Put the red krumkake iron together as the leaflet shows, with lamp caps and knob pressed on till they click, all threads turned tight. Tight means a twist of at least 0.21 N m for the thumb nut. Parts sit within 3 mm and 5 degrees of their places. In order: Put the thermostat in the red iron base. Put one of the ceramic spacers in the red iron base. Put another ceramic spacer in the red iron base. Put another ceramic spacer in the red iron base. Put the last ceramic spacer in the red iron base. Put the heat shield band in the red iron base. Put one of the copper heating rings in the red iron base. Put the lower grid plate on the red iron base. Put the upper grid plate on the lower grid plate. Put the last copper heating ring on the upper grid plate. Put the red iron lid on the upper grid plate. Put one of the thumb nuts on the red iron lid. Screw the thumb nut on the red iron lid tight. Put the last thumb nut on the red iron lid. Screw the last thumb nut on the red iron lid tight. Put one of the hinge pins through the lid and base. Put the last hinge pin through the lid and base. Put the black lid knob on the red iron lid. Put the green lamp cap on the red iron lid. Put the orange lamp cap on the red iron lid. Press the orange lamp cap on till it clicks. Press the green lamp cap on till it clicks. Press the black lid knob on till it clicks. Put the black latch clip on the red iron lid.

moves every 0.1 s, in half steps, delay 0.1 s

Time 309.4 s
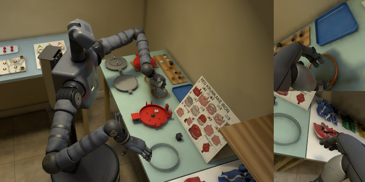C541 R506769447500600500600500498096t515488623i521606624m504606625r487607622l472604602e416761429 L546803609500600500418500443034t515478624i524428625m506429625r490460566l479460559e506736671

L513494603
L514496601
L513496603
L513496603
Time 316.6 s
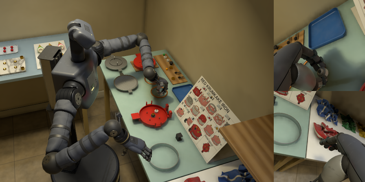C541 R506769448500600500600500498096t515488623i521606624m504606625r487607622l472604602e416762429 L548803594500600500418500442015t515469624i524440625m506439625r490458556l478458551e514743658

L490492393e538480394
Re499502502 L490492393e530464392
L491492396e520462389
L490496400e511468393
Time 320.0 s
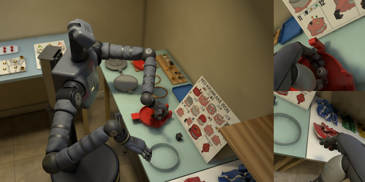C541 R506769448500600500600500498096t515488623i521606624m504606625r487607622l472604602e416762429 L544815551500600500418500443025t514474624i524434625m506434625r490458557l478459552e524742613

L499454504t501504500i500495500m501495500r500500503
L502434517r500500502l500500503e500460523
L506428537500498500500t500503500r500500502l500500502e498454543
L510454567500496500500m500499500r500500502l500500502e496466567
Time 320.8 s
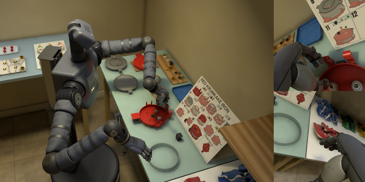C541 R506769448500600500600500498096t515488623i521606624m504606625r487607622l472604602e416762429 L548800574500600500420500440034t515478624i524428625m506429625r490459565l479461559e521731639

L515500604502496501500
L517500604502496501500
L519500605500494500500e457498588
L516500606500494500500e452498584
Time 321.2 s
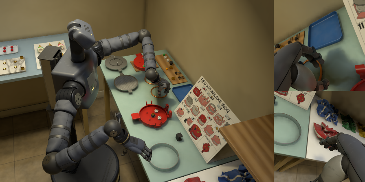C541 R506769447500600500600500498096t515488623i521606624m504606625r487607622l472604602e416762428 L551800593500600500422500438034t515478624i524428625m506429625r490460566l479461559e516731654

L517500604500494500500e450502577
L517500604e444504574
L517500604500496500500e442506569
L517500604500494500500e442506561
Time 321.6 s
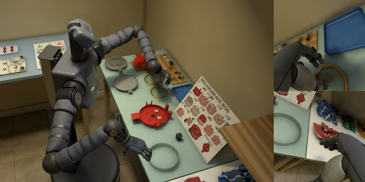C541 R506769448500600500600500498096t515488623i521606624m504606625r487607622l472604602e416762429 L555800619500600500424499434034t515478624i524428625m506429625r490460566l479461559e501732675

L517500604
L517500604502496501500
L517498604502494499500
L517500604501494498500
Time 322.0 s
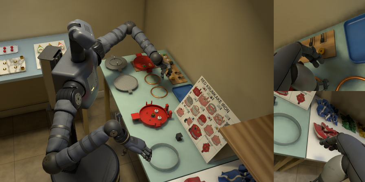C541 R506769448500600500600500498096t515488623i521606624m504606625r487607622l472604602e416762429 L559800641499600500427499432034t515478624i524428625m506429625r490460566l479461559e489734686

L517500604500494500500
L517500604500494500500
L517500604e459504522
L517500604501496498500
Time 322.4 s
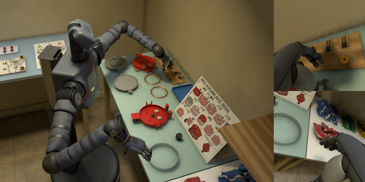C541 R506769448500600500600500498096t515488623i521606624m504606625r487607622l472604602e416762429 L562800661499600500430499429034t515478624i524428625m506429625r490460566l479461559e481737691

L517498604501494498500
L517502604500494500500
L517500604500496500500
L517500604502496499500
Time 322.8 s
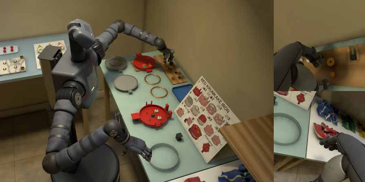C541 R506769448500600500600500498096t515488623i521606624m504606625r487607622l472604602e416762429 L566800684500600499432499427034t515478624i524428625m506429625r490460566l479461559e474738695

L515500602502494499500
L516504594
L513508580500496500500
L508522548
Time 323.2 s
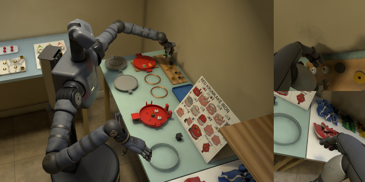C541 R506769448500600500600500498096t515488623i521606624m504606625r487607622l472604602e416762429 L570801708500600500435500424034t515478624i524428625m506429625r490460566l479461559e474739695

L504528516
L500520500
hold
hold
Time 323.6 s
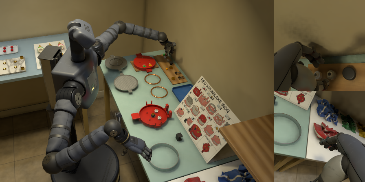C541 R506769448500600500600500498096t515488623i521606624m504606625r487607622l472604602e416762429 L571805712500600500435499424034t515478624i524428625m506429625r490460566l479461559e475739694

hold
Re500502500 L500514500e505494497
L500530500
L502538501
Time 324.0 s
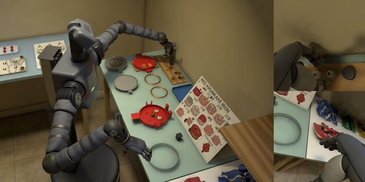C541 R506769448500600500600500498096t515488623i521606624m504606625r487607622l472604602e416762429 L571806712500600500435500424034t515478624i524428625m506429625r490460566l479461559e476739694

L500542500
L500534500
L500526500
L500514500
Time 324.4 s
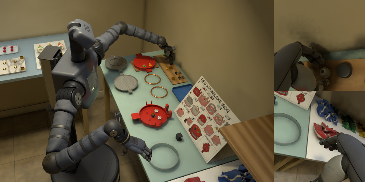C541 R506769448500600500600500498096t515488623i521606624m504606625r487607622l472604602e416762429 L571814712500600500435500424034t515478624i524428625m506429625r490460566l479461559e478740693

hold
hold
Lt500496500i500504500m500504500
Lt500495500m500505500
Li500504500m500505500
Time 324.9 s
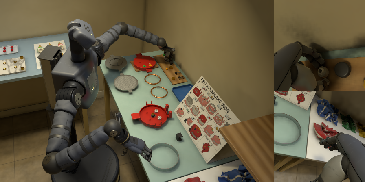C541 R506769448500600500600500498096t515488623i521606624m504606625r487607622l472604602e416762429 L571816712500600500435500424033t515477624i524429625m506429625r490460566l479461559e479740693

Lt500496500i500504500m500505500
Lt500496500i500504500m500505500
Lt500496500i500504500m500505500
Lt500496500i500505500m500505500
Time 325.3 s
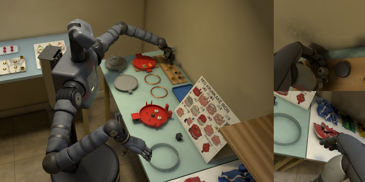C541 R506769448500600500600500498096t515488623i521606624m504606625r487607622l472604602e416762429 L571816712500600500435500424021t515471624i524435625m506436625r490460566l479461559e478740693

Lt500501500i500505500m500500499
Lt500499500i499500500m500501500
Lt500490497i499502499m500504498r500499499l500500499
Lt501482495i498505498m499508497r500500497l500500497
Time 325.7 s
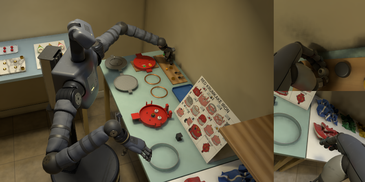C541 R506769448500600500600500498096t515488623i521606624m504606625r487607622l472604602e416762429 L571816712500600500435500424019t515472625i524438626m506438625r490460566l479461559e478740693

Li499507498l501500497
Lt501485496m500508497r500500497
Lt501486496m500508497r500500497l501499498
Ll500500498
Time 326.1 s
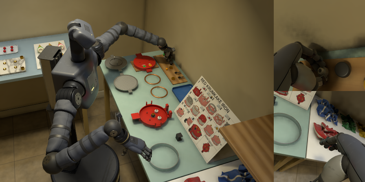C541 R506769448500600500600500498096t515488623i521606624m504606625r487607622l472604602e416762429 L571816712500600500435500424016t515469624i524437625m506438625r490460563l479461556e478740693

Lr500500497l500500498
Lr500500497l500500498
L500496500
L500478500r500499498l500499498
